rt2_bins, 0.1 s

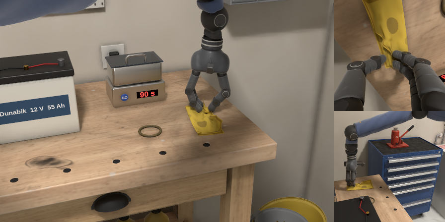R 980 -114 28, -3 6 -100, -30 95 7, 15, tips 0 -19 176, 15 18 178, -15 18 178. Camera -76 -536 546, 80 42 -43, 46 -89 -2

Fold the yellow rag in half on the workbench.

0 128 129 127 128 128 127 231 128 128 128 128 128 128 128 128 128
